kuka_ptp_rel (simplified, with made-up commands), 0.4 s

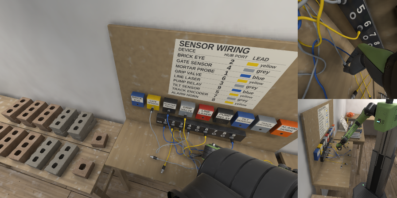R joints -37 44 94 -63 75, 163 -513 871, -36 -11 -93, 54 -84 -11, 2, tips 14 36 125, 15 60 127, 7 45 62, -10 43 56. Torso joints 918. Base. Head -34 46. Camera 116 -46 1675, 58 -39 -72, -56 -83 0

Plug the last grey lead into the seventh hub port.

PTP_REL {A1 -4.03, A2 3.61, A3 -0.70, A4 11.47, A5 -3.30}
GRIP(0.0)
